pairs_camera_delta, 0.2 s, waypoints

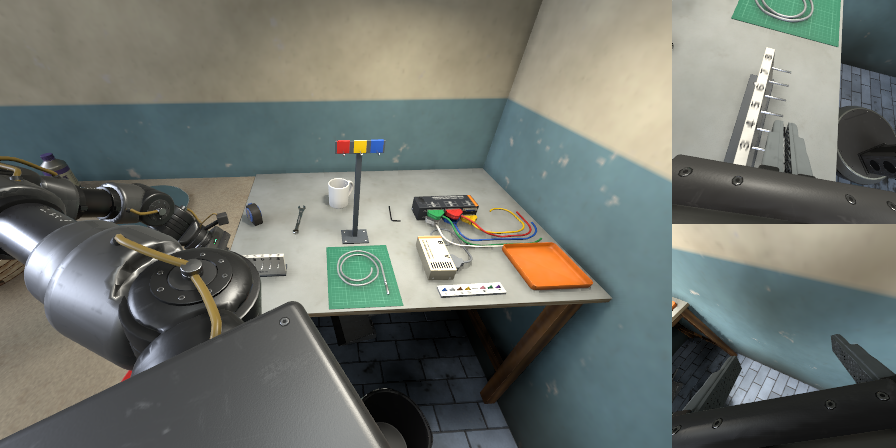R 607 371 -33, 66 24 71, 59 42 -69, 110. L -252 118 765, 64 58 51, 6 62 -78, 4. Base. Head 58 38. Camera 640, 0 -78 -62

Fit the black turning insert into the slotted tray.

R: position x=+0 y=+0 z=+0 | L: position x=+17 y=+12 z=-19 rotation rx=-0.3 ry=-0.3 rz=+0.4 grip=-4 | base forward=+0 left=+0 turn_left=+0.0
